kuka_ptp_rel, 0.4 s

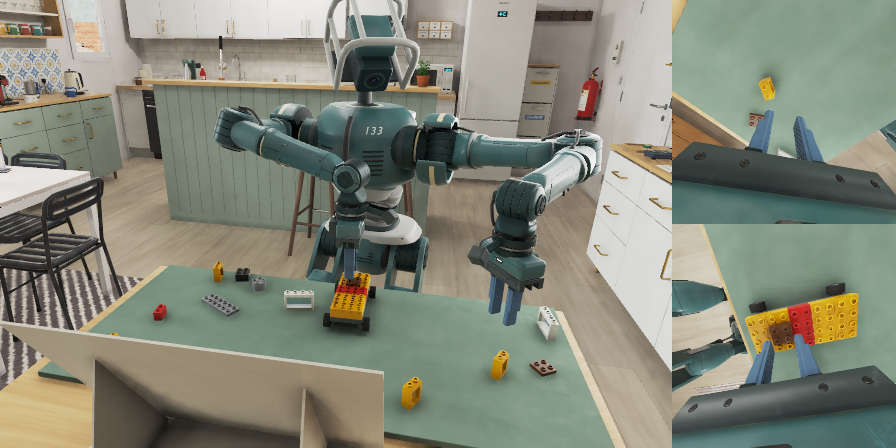R joints 103 -4 -104 88 -76 75 -15, 377 107 98, 1 1 -100, 97 24 1, 30. L joints 113 70 -116 94 -83 86 -25, 450 424 115, -1 1 -100, -73 -68 0, 29. Torso joints 351. Base. Camera 1196 424 546, -86 -37 -36, -40 92 1

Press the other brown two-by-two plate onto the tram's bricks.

R: PTP_REL {A1 1.81, A2 12.58, A3 -0.13, A4 10.22, A5 -0.52, A6 1.00, A7 -4.48}
R: GRIP(45.5)
L: PTP_REL {A1 -3.89, A2 3.96, A3 -0.39, A4 -6.85, A5 -1.80, A6 -3.03, A7 -10.29}
